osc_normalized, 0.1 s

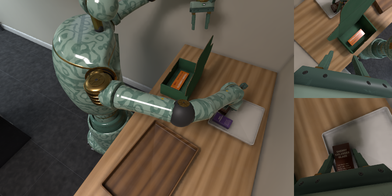R 696 -229 26, 33 27 -90, 63 -77 0, 58. L 610 123 273, -3 -37 -93, -100 7 1, 60. Base. Camera 237 -678 794, 5 59 -81, 99 -13 -4

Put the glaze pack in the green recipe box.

[0.000, 0.003, 0.001, -0.006, -0.011, 0.000, 0.67, 0.000, 0.000, 0.000, 0.000, 0.000, 0.000, -0.08, 0.000, 0.000, 0.000]
